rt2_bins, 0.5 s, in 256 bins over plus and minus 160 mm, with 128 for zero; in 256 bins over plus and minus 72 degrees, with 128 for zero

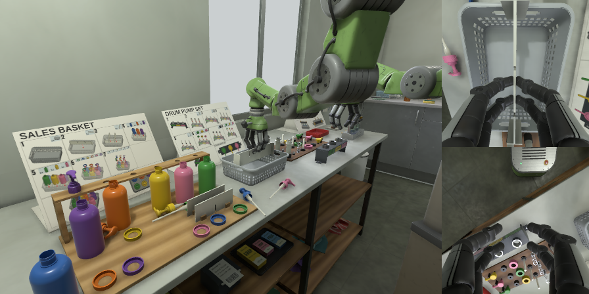R 527 -193 1039, 0 0 -100, 0 100 0, 41, tips 18 -29 147, 18 28 147, -18 28 147, -18 -28 147. L 567 197 944, -2 0 -100, 87 49 -1, 0, tips 19 5 145, 18 -7 146, -18 -7 146, -18 6 146. Base. Camera -348 569 1276, 92 -22 -31, -23 -97 0

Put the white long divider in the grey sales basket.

0 128 128 128 128 128 128 171 128 128 128 128 128 128 128 128 128 128 128 128 128 128 92 128 128 128 255 128 128 128 128 128 128 128 128 128 128 128 128 128 128 128
